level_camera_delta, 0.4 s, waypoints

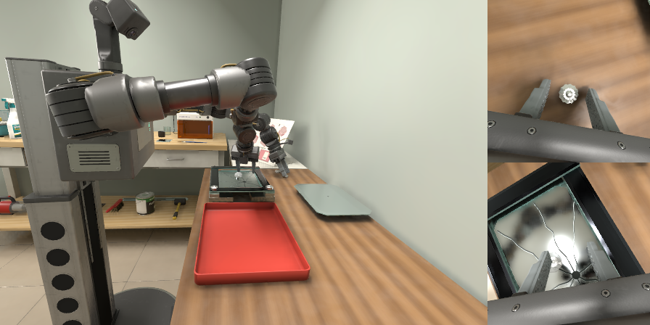R 21 287 960, 7 87 49, 99 1 -17, 54. L 228 341 1114, 45 87 -22, -42 -1 -91, 54. Base. Camera 366, 1 26 97, 100 -4 0

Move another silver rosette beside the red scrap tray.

R482469474491523501500 L448419463500530500500 B500500500
